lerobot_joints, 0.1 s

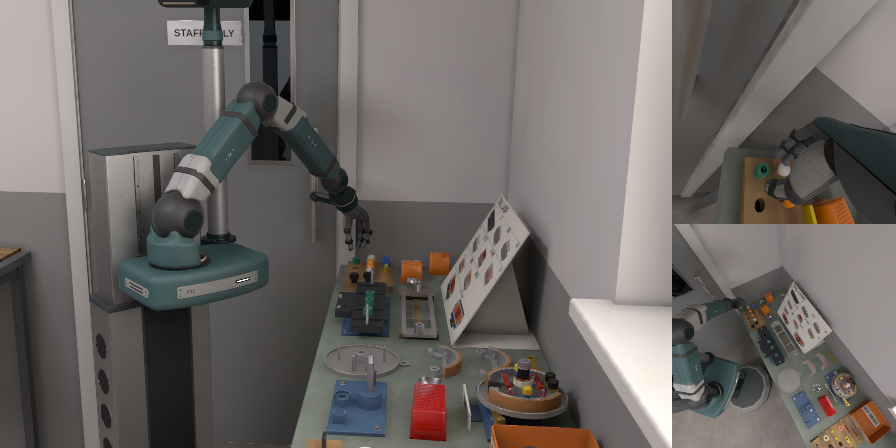R joints -98 38 97 8 0, -42 622 62, 0 0 -100, -14 99 0, 30, tips 15 24 124, 24 70 126, 7 69 125. Torso joints 644. Base. Camera 1552 -785 627, -75 62 -23, 64 77 1
{"j1.pos": -97.9, "j2.pos": 38.2, "j3.pos": 96.6, "j4.pos": 8.5, "j5.pos": 0.1, "grip.pos": 32, "thumb_x.pos": 14.8, "thumb_y.pos": 24.3, "thumb_z.pos": 124.5, "index_x.pos": 24.2, "index_y.pos": 69.7, "index_z.pos": 125.7, "middle_x.pos": 6.8, "middle_y.pos": 69.5, "middle_z.pos": 125.2, "t1.pos": 644.5, "forward.pos": 0.0, "left.pos": 0.0, "turn_left.pos": 0.0}

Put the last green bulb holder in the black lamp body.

{"j1.pos": -98.5, "j2.pos": 40.2, "j3.pos": 94.7, "j4.pos": 7.8, "j5.pos": 0.3, "grip.pos": 32, "thumb_x.pos": 14.8, "thumb_y.pos": 23.7, "thumb_z.pos": 124.5, "index_x.pos": 24.2, "index_y.pos": 69.6, "index_z.pos": 125.6, "middle_x.pos": 6.8, "middle_y.pos": 69.4, "middle_z.pos": 125.3, "t1.pos": 644.5, "forward.pos": -0.1, "left.pos": 0.0, "turn_left.pos": 0.0}
